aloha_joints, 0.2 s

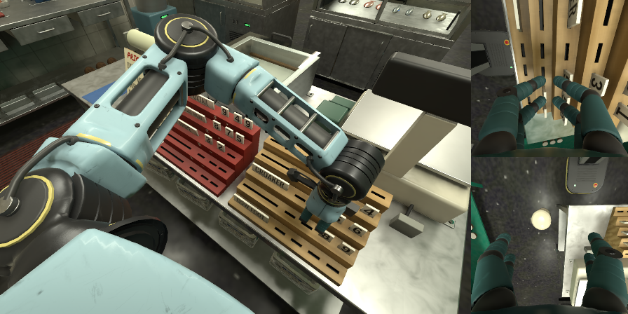R joints 10 117 2 106 -60 95 105, 376 -426 339, 0 0 -100, 0 100 0, 112, tips 19 -66 131, 19 66 131, -19 66 131, -19 -66 131. L joints 103 24 -110 116 -97 73 93, 403 35 131, 19 1 -98, 98 0 19, 10, tips 19 13 131, 19 -13 131, -19 -13 131, -19 13 131. Torso joints 803. Base. Head 39 50. Camera 113 47 598, 50 40 -77, 63 -78 0
[1.798, 0.417, -1.917, 2.022, -1.685, 1.270, 1.620, 0.09, 0.019, 0.013, 0.131, 0.019, -0.013, 0.131, -0.019, -0.013, 0.131, -0.019, 0.013, 0.131, 0.180, 2.047, 0.044, 1.844, -1.054, 1.659, 1.834, 1.00, 0.019, -0.066, 0.131, 0.019, 0.066, 0.131, -0.019, 0.066, 0.131, -0.019, -0.066, 0.131, 0.803, 0.000, 0.000, 0.000, 0.680, 0.874]

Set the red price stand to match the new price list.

[1.743, 0.171, -1.876, 1.847, -1.688, 1.283, 1.703, 0.09, 0.019, 0.013, 0.131, 0.019, -0.014, 0.131, -0.019, -0.013, 0.131, -0.019, 0.013, 0.131, 0.182, 2.046, 0.043, 1.844, -1.054, 1.659, 1.833, 1.00, 0.019, -0.066, 0.131, 0.019, 0.066, 0.131, -0.019, 0.066, 0.131, -0.019, -0.066, 0.131, 0.803, 0.000, 0.000, 0.000, 0.679, 0.874]
